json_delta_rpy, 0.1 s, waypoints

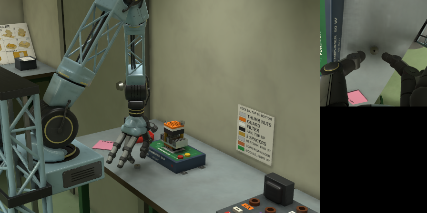R 475 126 55, 0 0 -100, -98 -19 0, 38, tips 0 -32 176, 30 125 157, 0 30 178, -30 125 157. Camera -611 -1433 896, 58 75 -32, 79 -61 0

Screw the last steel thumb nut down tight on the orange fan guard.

{"arm": {"position": {"x": -2.1, "y": 0.5, "z": -10.1}, "thumb": {"thumb_x": 0.0, "thumb_y": -0.5, "thumb_z": -0.1}, "index": {"index_x": 0.0, "index_y": -0.6, "index_z": 0.8}, "middle": {"middle_x": 0.0, "middle_y": -0.1, "middle_z": 0.1}, "ring": {"ring_x": 0.0, "ring_y": 0.0, "ring_z": -0.1}}}
